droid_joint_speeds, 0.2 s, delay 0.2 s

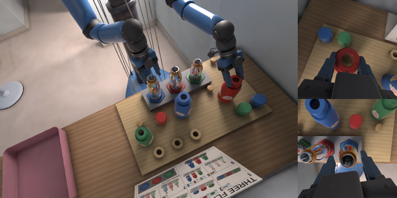R joints -27 -2 120 -5 -102 15, 430 -56 242, 28 5 -96, 18 -98 0, 62. L joints 6 4 95 0 -61 1, 597 270 185, 61 7 -79, 11 -99 0, 52. Torso joints 841. Base. Camera 824 -145 829, -45 5 -89, 40 90 -15

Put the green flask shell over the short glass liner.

[0.62, 0.30, -0.37, 0.43, 0.18, -1.22, 0.26, -0.38, -0.13, 0.79, -0.23, -0.68, 0.33, 0.50, 0.000, 0.000, 0.000, 0.00]
